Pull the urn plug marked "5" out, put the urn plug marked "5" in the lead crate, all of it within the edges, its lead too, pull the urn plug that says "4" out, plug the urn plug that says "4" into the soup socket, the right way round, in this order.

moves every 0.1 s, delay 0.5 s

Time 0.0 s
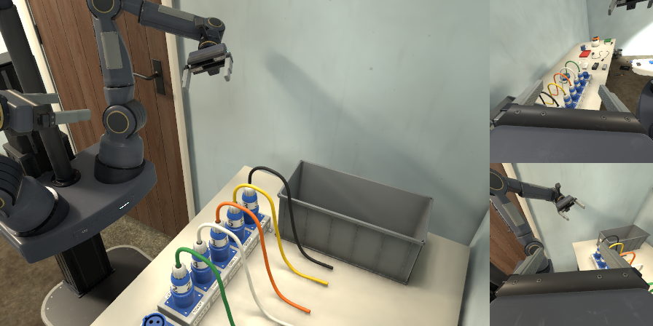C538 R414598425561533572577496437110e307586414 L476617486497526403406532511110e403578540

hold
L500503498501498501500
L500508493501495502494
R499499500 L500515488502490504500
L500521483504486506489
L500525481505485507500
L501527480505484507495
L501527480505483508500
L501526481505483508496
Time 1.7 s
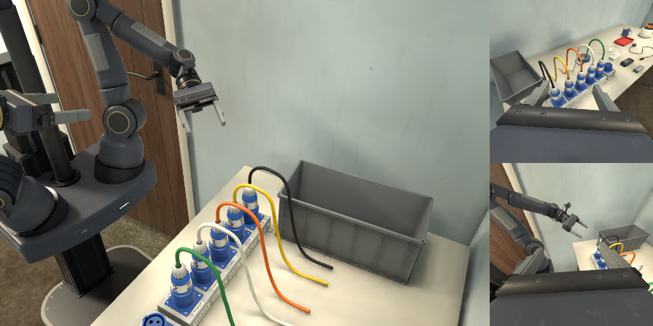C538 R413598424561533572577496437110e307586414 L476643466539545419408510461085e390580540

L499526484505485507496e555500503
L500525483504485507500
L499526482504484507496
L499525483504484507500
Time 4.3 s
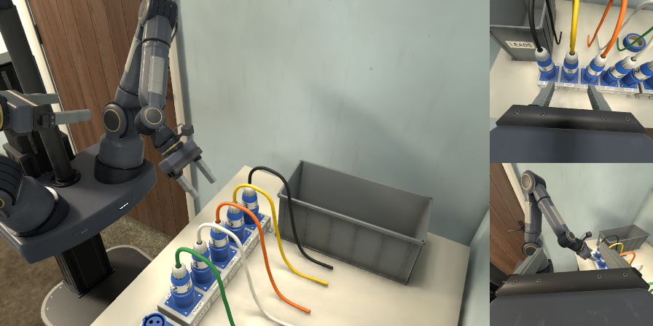C538 R414598424561533572577496437110e307586414 L475674445560571464449500414065e442583527

L520531490
L519529490
L517523492
L514516493
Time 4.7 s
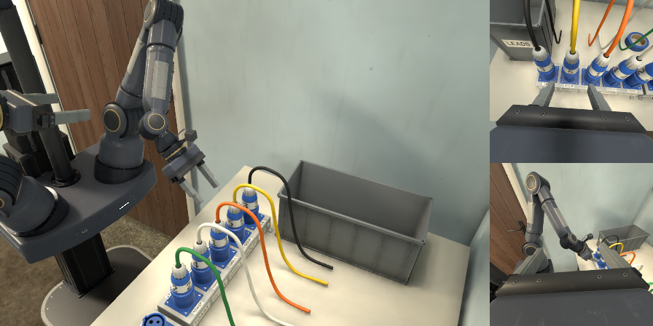C538 R414598424561533572577496437110e307586414 L479680443560571464449500414065e449586522

L512512494
L512510493
L513508493
L513508493
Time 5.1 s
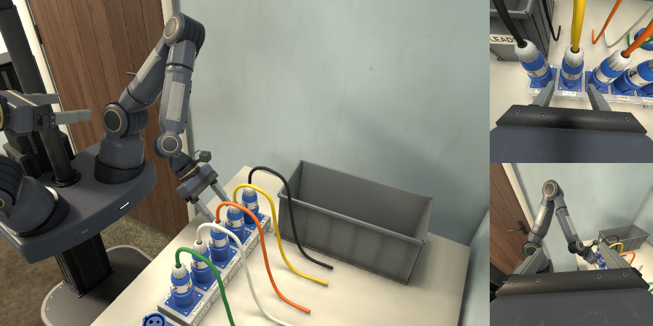C538 R414598424561533572577496437110e307587414 L487693439560571464449500414065e462595513

L512507493
L510506494
L506503497
L501501500
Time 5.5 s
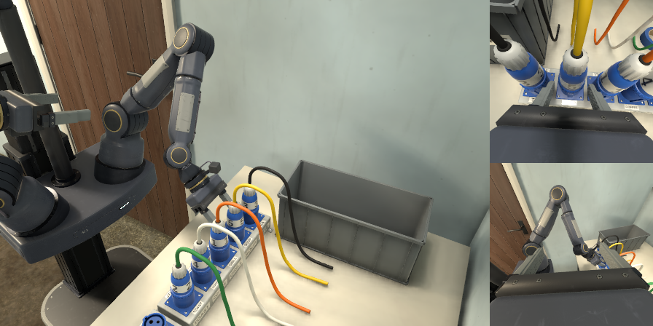C538 R414598424561533572577496437110e306587414 L493698435560571464449500414065e467599510

hold
L499499501500500500460
L500499501500500500460
L500499501500500500460
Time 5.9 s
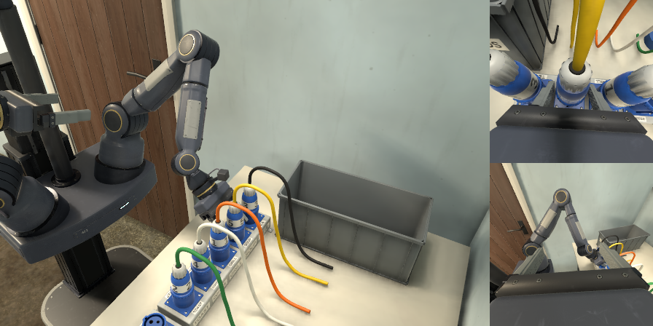C538 R414598424561533572577496437110e306587414 L498700433560571464449500414065e470602508

L500499501500500500460
L499499501500500500490
L499499501500500500490
L499499501500500500490
hold
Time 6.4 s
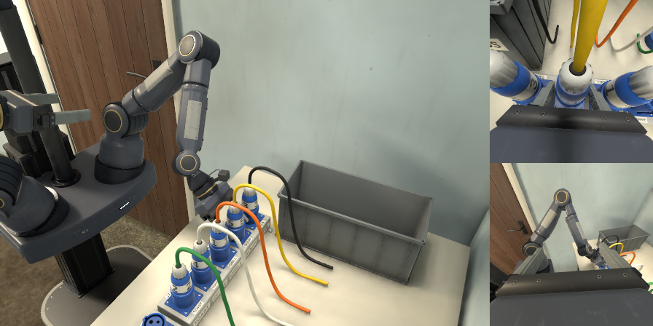C538 R414598424561533572577496437110e306587414 L498700433560571464449500414056e470602508

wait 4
L499496501
L499492501
L499489501
L499485500
L499482500
L499479500
L499477500
